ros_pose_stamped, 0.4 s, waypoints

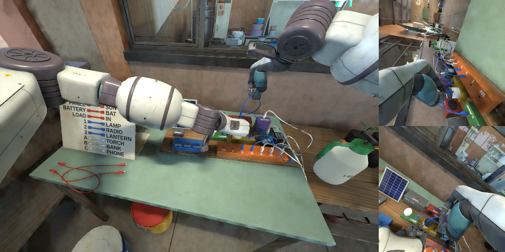R 731 -163 320, 0 0 -100, 100 0 0, 0, tips 24 49 134, 28 65 136, 9 56 79. L 718 -128 155, 72 -12 -68, 6 99 -11, 0, tips 20 -48 153, 26 -65 155, 9 -54 86. Base. Camera 230 12 585, 74 10 -66, 14 -99 0
right_pose: {position: {x: 0.7315, y: -0.1628, z: 0.3204}, orientation: {x: 0.707, y: 0.707, z: -0.001, w: 0.001}}
right_gripper: {position: 0.0000}
right_thumb: {thumb_x: 0.0237, thumb_y: 0.0491, thumb_z: 0.1343}
right_index: {index_x: 0.0278, index_y: 0.0652, index_z: 0.1359}
right_middle: {middle_x: 0.0088, middle_y: 0.0558, middle_z: 0.0793}
left_pose: {position: {x: 0.7182, y: -0.1282, z: 0.1547}, orientation: {x: 0.006, y: 0.918, z: -0.061, w: 0.393}}
left_gripper: {position: 0.0000}
left_thumb: {thumb_x: 0.0198, thumb_y: -0.0477, thumb_z: 0.1525}
left_index: {index_x: 0.0258, index_y: -0.0652, index_z: 0.1550}
left_middle: {middle_x: 0.0086, middle_y: -0.0543, middle_z: 0.0864}
base: {forward: 0.0000, left: 0.0000, turn_left: 0.000}

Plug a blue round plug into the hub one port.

right_pose: {position: {x: 0.7312, y: -0.1627, z: 0.3209}, orientation: {x: 0.707, y: 0.707, z: -0.001, w: 0.002}}
right_thumb: {thumb_x: 0.0244, thumb_y: 0.0542, thumb_z: 0.1318}
right_index: {index_x: 0.0284, index_y: 0.0604, index_z: 0.1333}
right_middle: {middle_x: 0.0088, middle_y: 0.0554, middle_z: 0.0795}
left_pose: {position: {x: 0.7003, y: -0.1259, z: 0.1716}, orientation: {x: 0.006, y: 0.918, z: -0.060, w: 0.393}}
left_gripper: {position: 0.0129}
left_thumb: {thumb_x: 0.0208, thumb_y: -0.0347, thumb_z: 0.1525}
left_index: {index_x: 0.0237, index_y: -0.0822, index_z: 0.1550}
left_middle: {middle_x: 0.0086, middle_y: -0.0543, middle_z: 0.0934}
